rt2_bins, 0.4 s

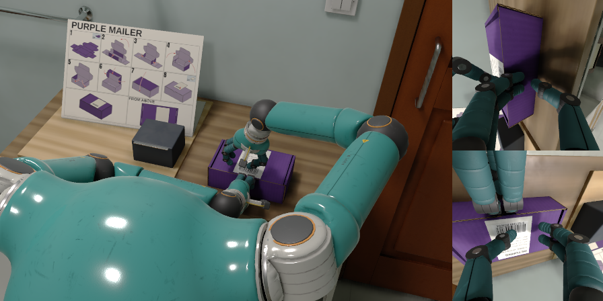R 565 -44 94, 30 26 -92, -5 96 26, 35, tips 0 -27 146, 12 26 147, -12 25 146. L 515 -72 41, 84 -4 -55, -54 3 -84, 10, tips 0 14 145, 12 -13 146, -12 -13 147. Base. Camera -446 -235 995, 75 17 -64, 26 -97 4

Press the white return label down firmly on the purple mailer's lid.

0 128 127 118 128 128 128 184 128 128 128 128 128 128 128 128 128 128 128 128 128 128 128 235 128 128 128 128 128 128 128 128 128 128 128 128
